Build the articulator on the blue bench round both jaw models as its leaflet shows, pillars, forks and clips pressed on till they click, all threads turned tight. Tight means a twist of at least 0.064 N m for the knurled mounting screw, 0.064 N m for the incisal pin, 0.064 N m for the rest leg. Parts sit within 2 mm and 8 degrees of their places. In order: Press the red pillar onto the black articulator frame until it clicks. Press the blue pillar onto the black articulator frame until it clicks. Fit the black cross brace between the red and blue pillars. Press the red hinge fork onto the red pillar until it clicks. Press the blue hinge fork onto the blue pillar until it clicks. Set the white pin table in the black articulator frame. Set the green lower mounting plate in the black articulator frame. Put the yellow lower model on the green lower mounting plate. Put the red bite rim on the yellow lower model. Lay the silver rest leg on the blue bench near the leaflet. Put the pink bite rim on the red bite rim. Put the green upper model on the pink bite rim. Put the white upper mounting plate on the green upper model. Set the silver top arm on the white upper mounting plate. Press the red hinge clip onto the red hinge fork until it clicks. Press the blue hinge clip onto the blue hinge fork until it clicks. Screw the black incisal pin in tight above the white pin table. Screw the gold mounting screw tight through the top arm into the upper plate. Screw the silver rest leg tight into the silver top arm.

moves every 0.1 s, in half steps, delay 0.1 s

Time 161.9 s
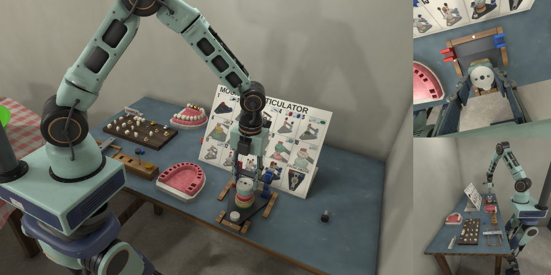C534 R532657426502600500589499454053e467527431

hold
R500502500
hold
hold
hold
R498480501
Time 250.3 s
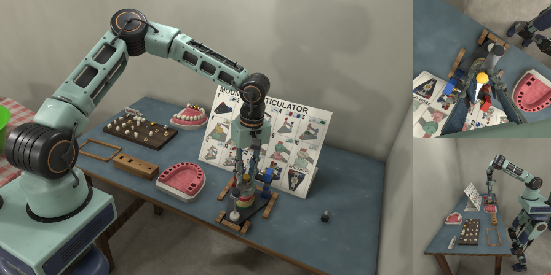C534 R532651426499600499404499471027e452554450

R499500503499616498500
R498500501502616499500e500532517
R498500501502616499500
R499500503500618500500
R501500502500616500500e502532513
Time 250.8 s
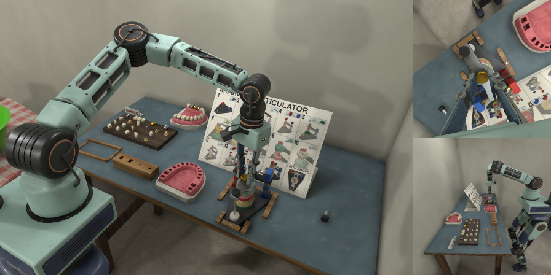C534 R531651426499600500440499580027e452563456

R500500500499612498500
R498500501499594498500
R500500500500570500500e498520508
R500500500500538500500
R500498500500512500500
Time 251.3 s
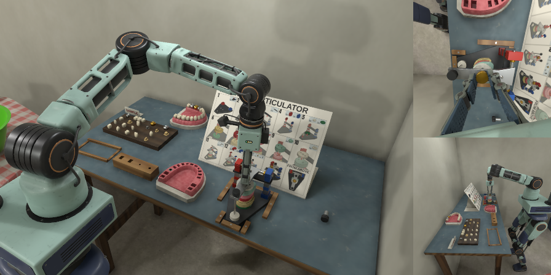C534 R532651426500600501518499598027e451569459

R500498500500502500500
hold
R500500500500500500511
hold
hold
hold
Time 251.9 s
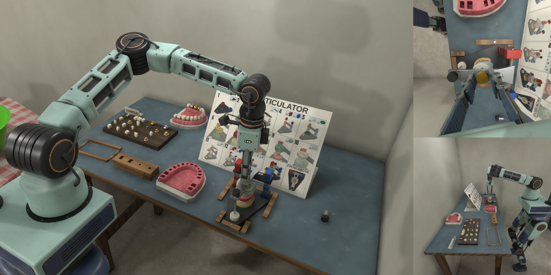C534 R532651426500600501524499597032e451570459

R500500500500492500500
R500500500500454500500
R500500500498412501500
R500498500498394501500e500476490
R500500500500392500500
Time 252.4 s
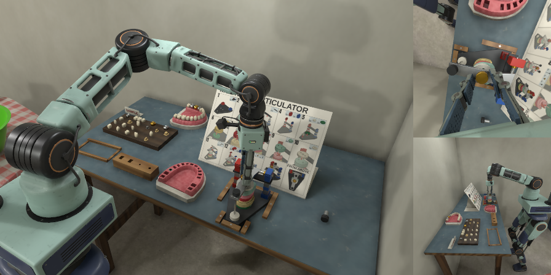C534 R532651426499600500488499599038e452567458

R500500500500392500500e500478490
R500500500501390502500
R500500500498390501500
R500500500498392501500e498474487
R500500500500390500500
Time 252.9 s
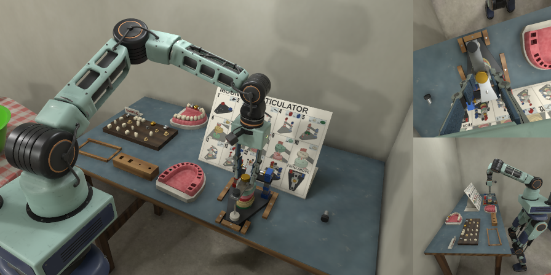C534 R532651426499600500409499540038e452559454

R501500502500392500500e500470483
R500498500498390501500
R500500500498388501500e503470479
R500500500501392502500
R500500500501392502500e505470475
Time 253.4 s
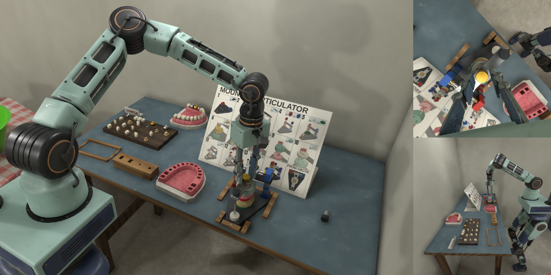C534 R532651426500600499419499441038e452551449

R500498500500392500500
R500500500498388501500
R500500500498390501500e507472471
R500500500500392500500
R500500500500392500500
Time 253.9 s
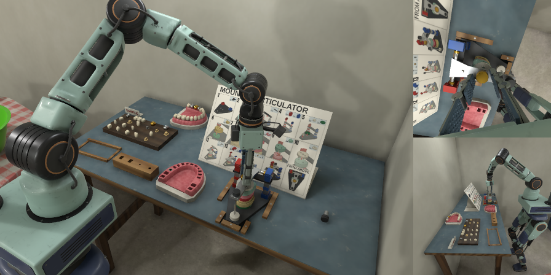C534 R532651426501600499511499401038e454543441

R502500499500392500500e510476469
R502500499498392501500
R498500501498400501500
R500498500500438500500
R500500500500480500500
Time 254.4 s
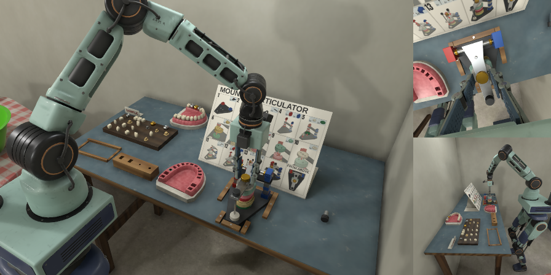C534 R532651426501600500591499458038e456535431

hold
hold
R500500500500500500485
hold
hold
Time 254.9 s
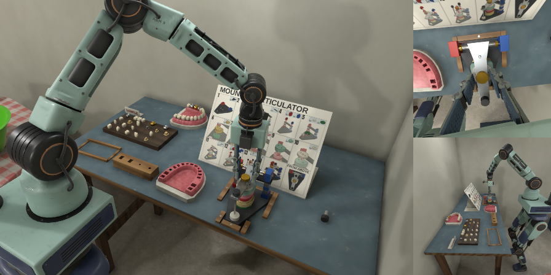C534 R532651426501600500594499467037e456535430

hold
hold
hold
R500500500500510500500
R500500500500550500500
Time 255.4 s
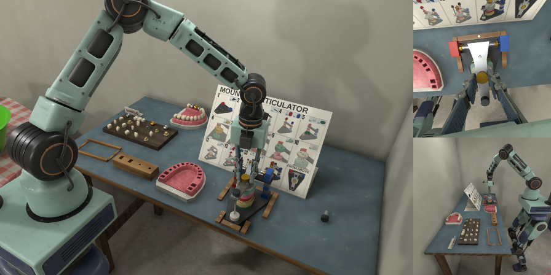C534 R532651426501600500594499466027e456535430

R500500500500592500500e489522534
R500500500500612500500
R500500500502614499500e488530540
R499500498502618499500
R500500500500618500500
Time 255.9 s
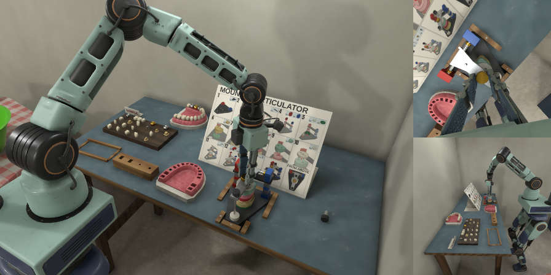C534 R532651426501600500541500409027e454540438

R500500500500616500500e492534534
R498500501499614498500
R498498501499616498500
R498500501502618499500e496536529
R498500501502618499500
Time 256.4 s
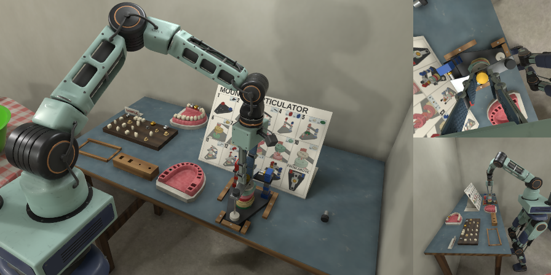C534 R532652426500600499428499431027e452549447

R498498501500616500500
R498498501500616500500e497534521
R498500501501618497500
R498500501501614497500e496532519
R498498501500616500500
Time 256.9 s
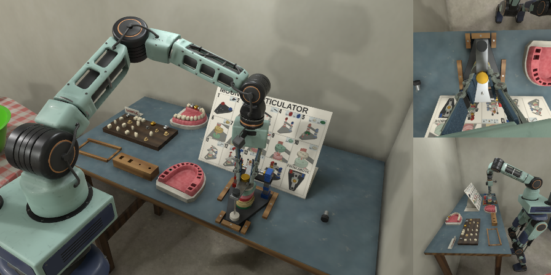C534 R532652426499600500406499534027e452559454

R501500502500618500500
R500500500499618498500e497530514
R498500501499618498500
R500500500499612498500e497530514
R500500500500584500500
